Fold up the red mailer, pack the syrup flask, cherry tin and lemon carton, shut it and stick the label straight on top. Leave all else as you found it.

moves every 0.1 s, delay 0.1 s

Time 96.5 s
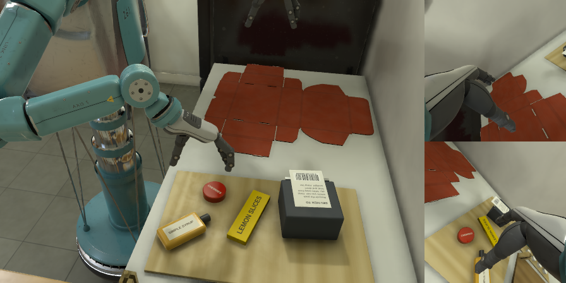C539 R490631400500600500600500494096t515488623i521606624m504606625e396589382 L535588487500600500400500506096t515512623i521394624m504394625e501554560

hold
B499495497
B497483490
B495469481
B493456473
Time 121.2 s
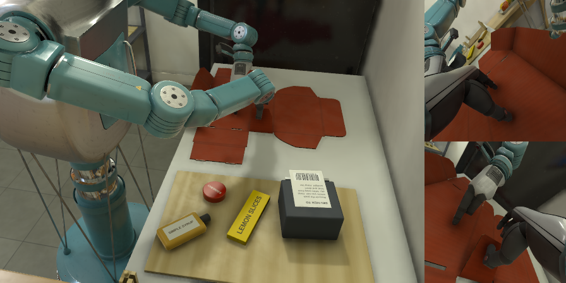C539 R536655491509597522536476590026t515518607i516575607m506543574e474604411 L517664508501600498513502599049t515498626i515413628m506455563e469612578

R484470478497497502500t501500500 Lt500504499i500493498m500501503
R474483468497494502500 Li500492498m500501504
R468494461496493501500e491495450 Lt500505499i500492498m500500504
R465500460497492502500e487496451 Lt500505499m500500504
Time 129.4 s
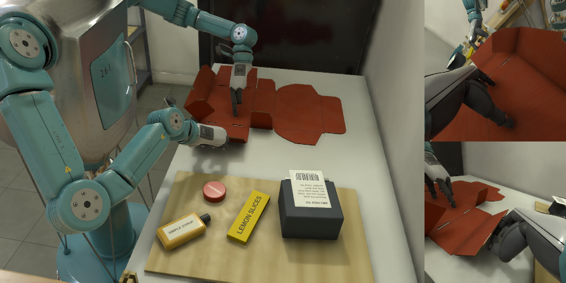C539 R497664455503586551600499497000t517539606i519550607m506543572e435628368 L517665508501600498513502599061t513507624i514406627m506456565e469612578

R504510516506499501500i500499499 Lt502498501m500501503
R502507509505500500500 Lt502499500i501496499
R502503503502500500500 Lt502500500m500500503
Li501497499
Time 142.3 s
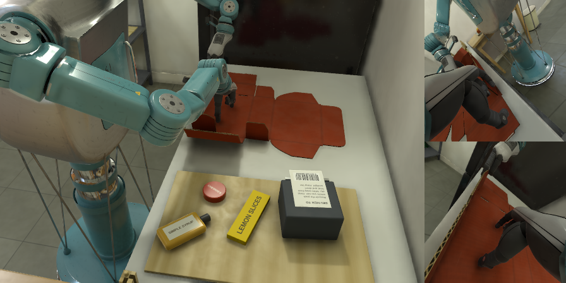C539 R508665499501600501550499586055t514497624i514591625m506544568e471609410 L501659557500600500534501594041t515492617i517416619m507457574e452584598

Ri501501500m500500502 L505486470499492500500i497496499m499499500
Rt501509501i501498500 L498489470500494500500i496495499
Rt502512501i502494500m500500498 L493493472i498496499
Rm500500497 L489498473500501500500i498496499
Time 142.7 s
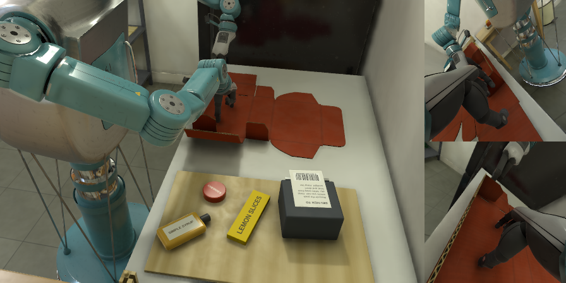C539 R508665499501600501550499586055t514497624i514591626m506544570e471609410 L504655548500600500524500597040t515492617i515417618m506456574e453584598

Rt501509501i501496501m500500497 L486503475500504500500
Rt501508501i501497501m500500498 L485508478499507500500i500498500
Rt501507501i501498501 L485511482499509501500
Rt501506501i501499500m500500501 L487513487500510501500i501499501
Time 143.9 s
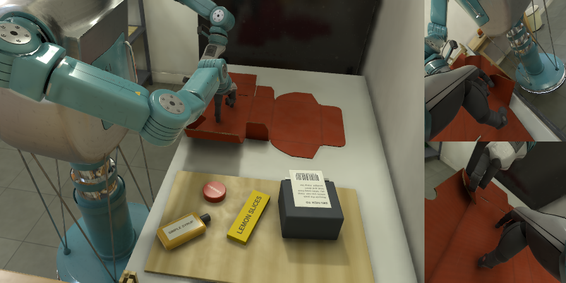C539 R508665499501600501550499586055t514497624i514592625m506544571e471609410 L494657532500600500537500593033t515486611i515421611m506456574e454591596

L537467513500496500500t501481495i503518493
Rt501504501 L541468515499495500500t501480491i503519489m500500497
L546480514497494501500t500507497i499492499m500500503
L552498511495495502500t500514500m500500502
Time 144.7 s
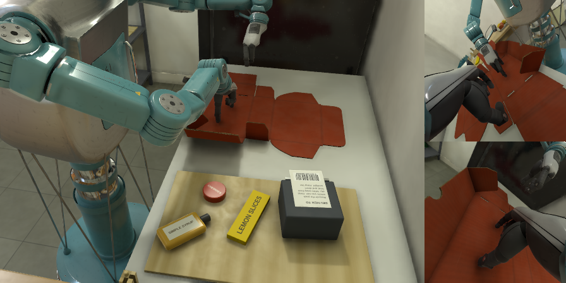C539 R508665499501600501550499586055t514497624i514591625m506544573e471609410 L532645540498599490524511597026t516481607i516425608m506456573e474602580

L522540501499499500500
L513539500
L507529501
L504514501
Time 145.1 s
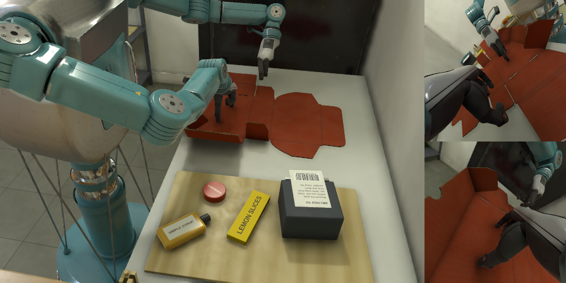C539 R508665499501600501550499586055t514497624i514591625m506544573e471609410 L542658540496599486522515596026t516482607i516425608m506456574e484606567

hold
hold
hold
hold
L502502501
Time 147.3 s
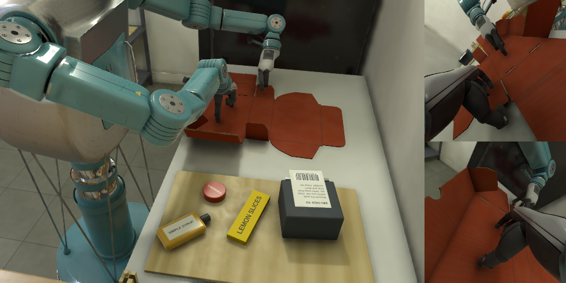C539 R508665500501600501550499586056t514496624i514590625m506544573e471609410 L542665536497599486521514597030t515486608i516425608m506456574e484608565

L499478479496497501500
R500515497499500501500 L498482472496496501500t501492496
L497488466496495501500t501493497
L497498461496494502500t501495498
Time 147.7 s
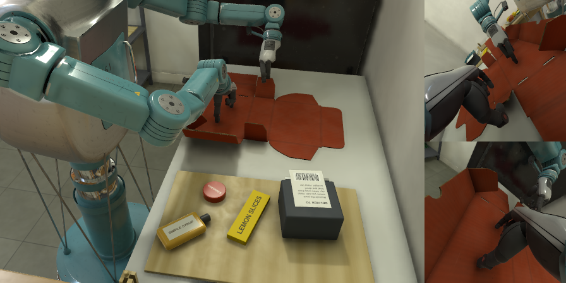C539 R507665499501600501551498586057t516495624i514589625m506544573e471609410 L542655530499599483516517597027t516482606i516425608m506456574e482607569

L497508460496494502500
L497517463496494502500t498502502
L497519469496495501500t498504502
L496517477496497500500t498503502
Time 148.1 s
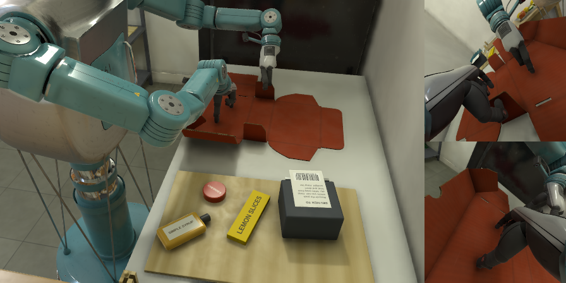C539 R507665499501600502551498586057t516495624i514589625m506544573e471609410 L540655514498598479507521597022t518477604i516425608m506456574e479612568

L497519483t499503502
L499519488497499500500t499503501
L500515494
L501495501500500500500
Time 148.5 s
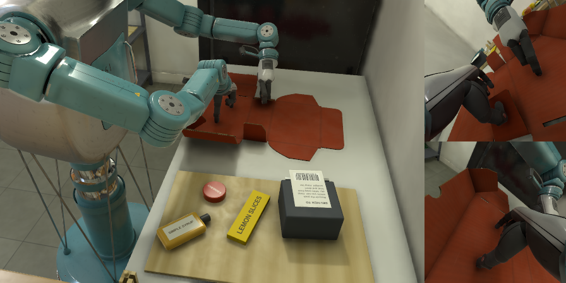C539 R507665499501600502551498586057t516495624i514589625m506544573e471609410 L538662506499597475504525597025t516480606i516425608m506456574e478617565

L501473506502500500500t500501501
L502460510503498501500t501501501e502481517
L501459513503495502500
L497469522504482505500t501500500
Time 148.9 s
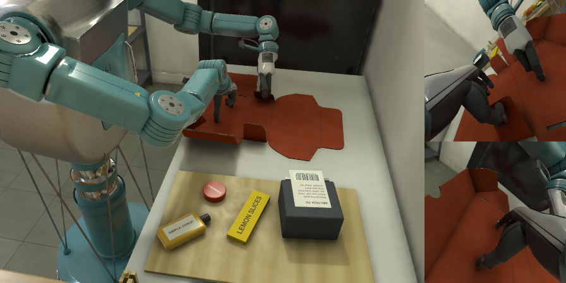C539 R507665499501600502551498586057t516495624i514589625m506544573e471609410 L538656507500597476504524597027t515482607i516425608m506456574e478613568

L492482531505469507500
L490492535504462509500
L490497534503460509500
L490499534503460510500t500499500
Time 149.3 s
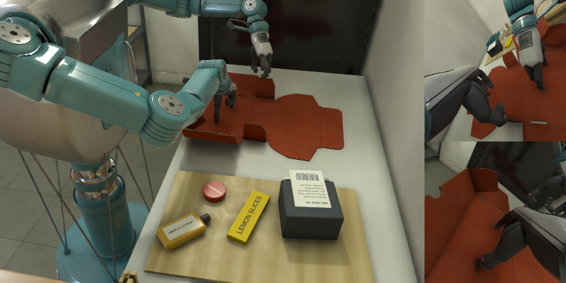C539 R507665499501600502551498586057t516494624i514589625m506544573e471609410 L535643519499599483463515592027t516482607i516425608m506456574e468605583

L490500534503460510500
L490500535504459510500
L490500534504459510500
L491502534503459509500
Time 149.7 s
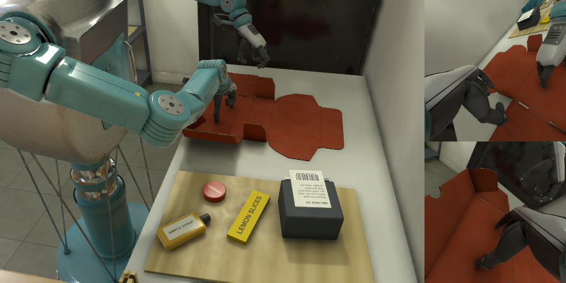C539 R507665499501600502551498586057t516494624i514589625m506544573e471609410 L531643532495599487421504561026t517482607i516425608m506456574e455589596

L491505535503459509500
L490512535504459510500
L490520535504459510500
L491529535504459509500
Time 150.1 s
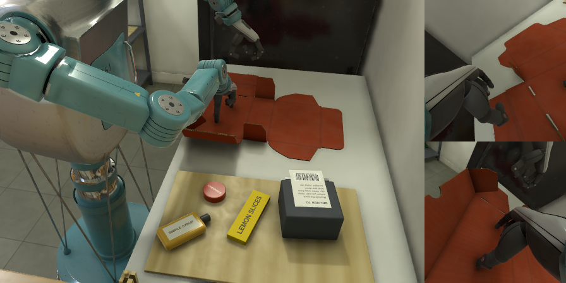C539 R507665499501600502551498586057t516495624i514589625m506544573e471609410 L526644547489599487401490506026t517481607i516425608m506456574e451576599

L491534534504461509500
L492533529504466508500
L494527523503473507500
L497516514502485504500
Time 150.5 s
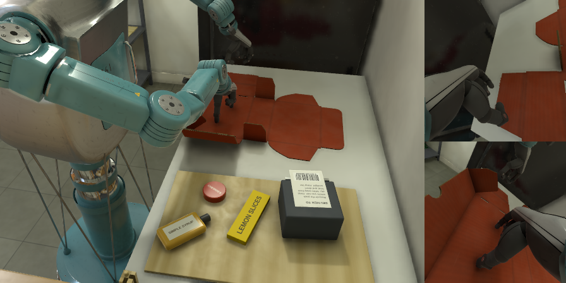C539 R507665499501600502551498586057t516494624i514589625m506544573e471609410 L521657562484597485419478445026t517481607i516425608m506456574e452583598

hold
L501502500500499500500
hold
hold
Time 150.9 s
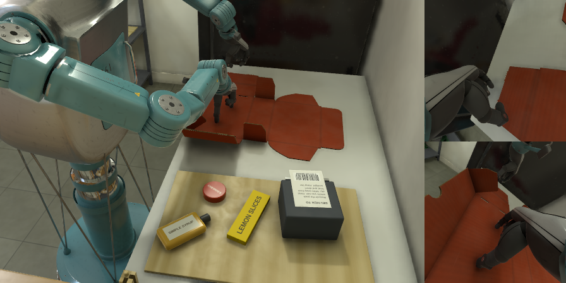C539 R507665499501600502551498586057t516494624i514589625m506544573e471609410 L519661566483597484428477434026t517481607i516425608m506456574e452586597

L504511498500502501500
L506520497500504501500
L505520498
L503515499
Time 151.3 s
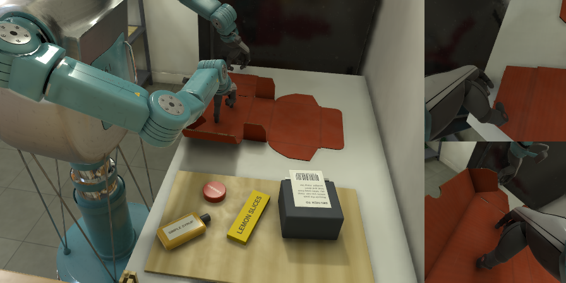C539 R507665499501600502551498586057t516494624i514589625m506544573e471609410 L520665565482597484427476436026t517481607i516425608m506456574e453591596

L500509496
L499504493
L498502490
L498502490
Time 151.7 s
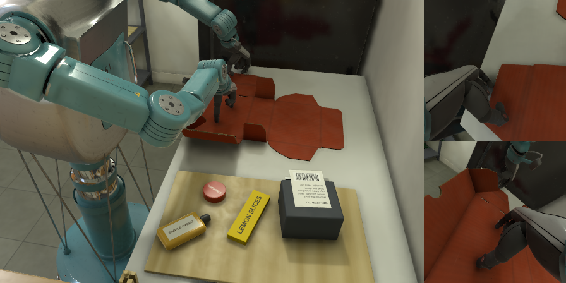C539 R507665499501600502551498586057t516494624i514589625m506544573e471609410 L521668563482597485426477436026t517481607i516424608m506456574e453594595

L499502491i501503500
L500500492i501506499e502498500
L500495492
L500490492i502509498
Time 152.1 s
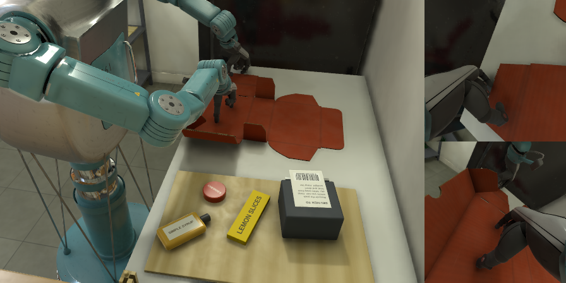C539 R507665499501600502551498586057t516494624i514589625m506544573e471609410 L520667562482597486427477435029t516481607i515419609m506456574e453595595

L500487490i502511498
L500486488i502512497
L499487485i502514497
L498489482
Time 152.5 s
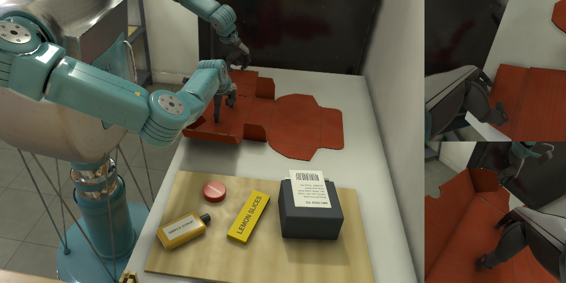C539 R508665499501600502551498586057t516494624i514588625m506544573e471609410 L520663561482597486427477435029t516481607i515418609m506456574e454592596

L496492478i503515497
L495495474
L494493471i502514498
L493489472i501509500
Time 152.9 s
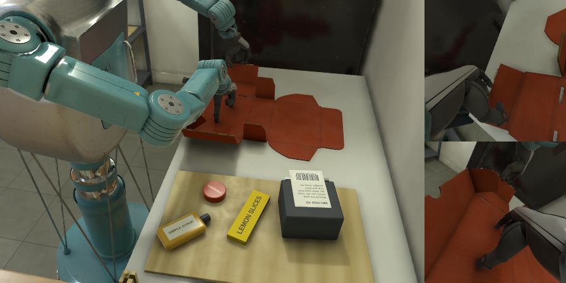C539 R507665499501600502551498586057t516494624i514589625m506544573e471609410 L519655555484598486427479435025t516481607i517426605m506456574e455592595

L495479477i500504500
L494479476i500500501m500500501
L495482475i500499501
L496484478500502500500i500497501
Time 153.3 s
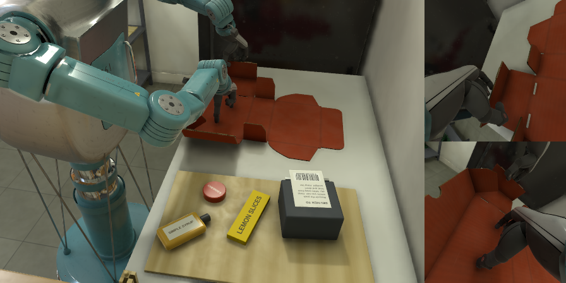C539 R508665499501600502551498586057t516494624i514589625m506544573e471609410 L516648544482597485426477436022t516481607i517433606m506456574e459597592

L498483493500508500500i500497501
L501480509500515500500i499496501
L502479514499518501500i499497501
L502482511499517501500i499497500
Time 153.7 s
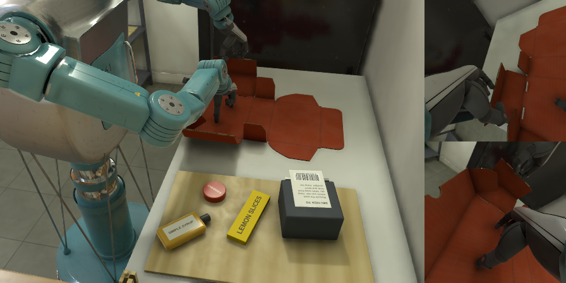C539 R508665499501600502551498586057t516494624i514589625m506544573e471609410 L514640540481597487419477445024t516481607i517428607m506456575e460595592

L502489506500511500500
L502497503
hold
hold
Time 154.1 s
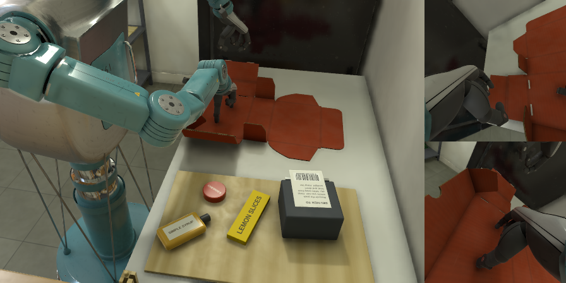C539 R507665499501600502551498586057t516494624i514589625m506544573e471609410 L514634543479597490412477460025t517481607i516425608m506456575e457587595

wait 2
Li500499502
Lt501505508i500493510m500499511
Lt501515516i501481517m499491532
Lt499525516i503476514m498462547
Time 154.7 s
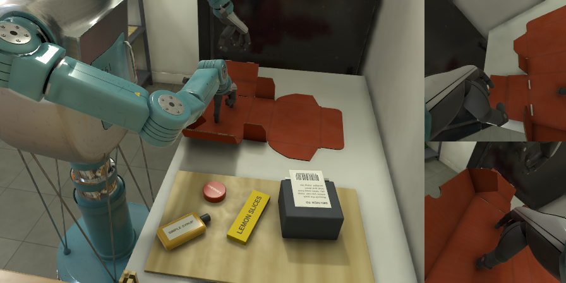C539 R508665499501600502551498586057t516494624i514589625m506544573e471609410 L514634543479597490412477459031t517484612i516420615m506457581e457587596

Lt498524508i504482506m498441537
Lt500515501i504492501m499447518
Lt499508498i503495499m500472502
Lm500490499
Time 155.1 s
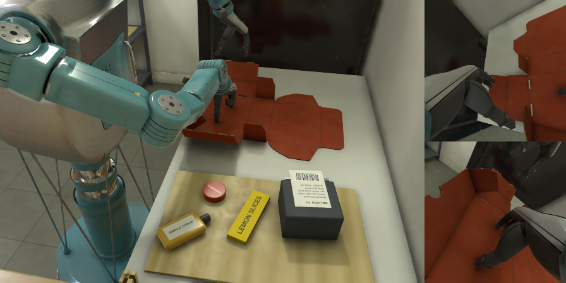C539 R508665499501600502551498586057t516494624i514589625m506544573e471609410 L514634543479597490412477459093t516509624i520398625m504404626e457587596

hold
hold
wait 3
L508500494490501503500t500491501i500508501m500505500
L515499487479502506500t500485501i500513501m500510500
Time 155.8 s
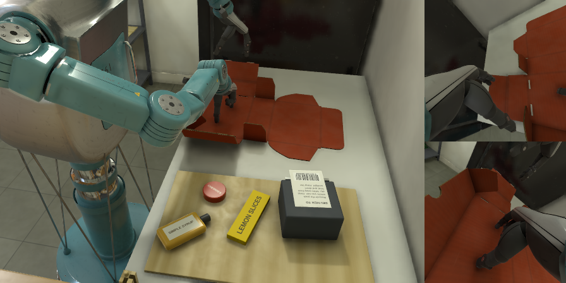C539 R508665499501600502551498586057t516494624i514589625m506544573e471609410 L514634543479597490412477459096t515513623i521394624m504394625e457587596

L519499483472502507500t500485501i500514500m500513500
L521498481469501507500t500493500i500505500m500512500
L522498479468501508500t499496500i500504500m500505500
L522499479467502508500t500497500m500500501
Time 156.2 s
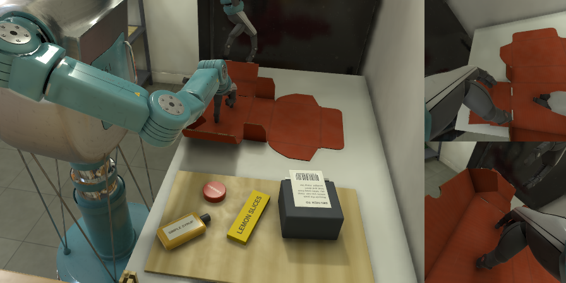C539 R507665499501600502551498586057t516494624i514589625m506544573e471609410 L521633535469585457414455475074t516497624i521409625m504407625e457588595

L522500478467502508500t500493500i500506500m500500501
L522500478468501508500t500499500i500501500m500502500
L521501477468501508500
L521502477468502507500
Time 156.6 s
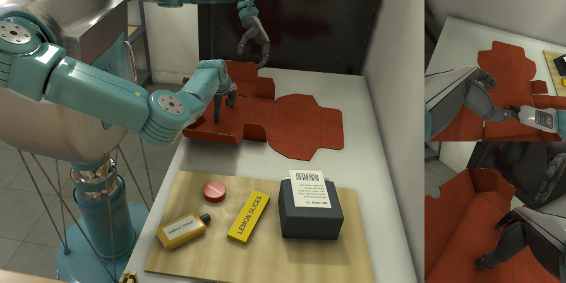C539 R507665499501600502551498586057t516494624i514589625m506544573e471609410 L529631524459550424421439503067t515493624i521413625m504409626e462602588

L521509480470502507500m500501500
L521517484473501507500
L516524493483500505500
L511528501493500502500
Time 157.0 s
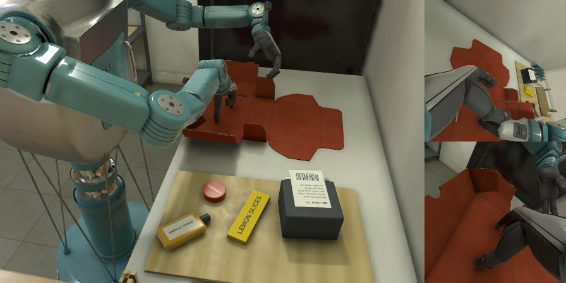C539 R507665499501600502551498586057t516494624i514589625m506544573e471609410 L537632514453508412428439533069t515495624i521411625m504411625e470616573

L508530507
L507529508
L506528508
L505525507
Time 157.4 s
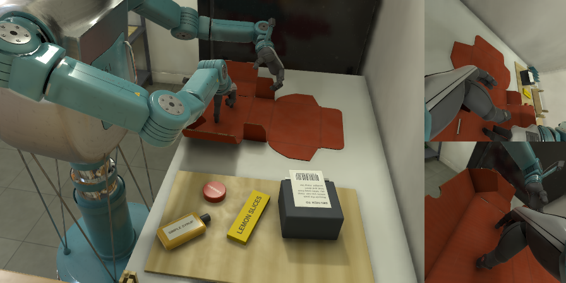C539 R508665499501600502551498586057t516494624i514589625m506544573e471609410 L541644516453501412429440537069t515495624i521411625m504411625e475618566

L504516504
hold
hold
hold
